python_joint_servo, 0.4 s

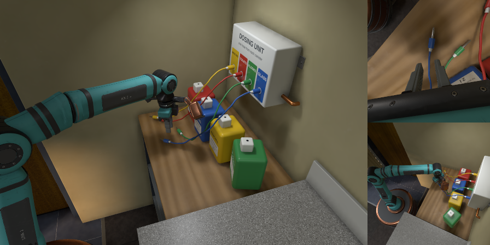R joints -14 8 92 -2 79 58, 724 155 948, 3 -3 -100, 69 72 0, 25. Camera 340 -596 1630, 41 67 -61, 84 -53 -2
arm.servo_j([-0.241, 0.135, 1.606, -0.037, 1.374, 1.010])
arm.gripper.move(0.025)

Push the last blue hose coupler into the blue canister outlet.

arm.servo_j([-0.280, 0.154, 1.676, -0.058, 1.296, 1.448])
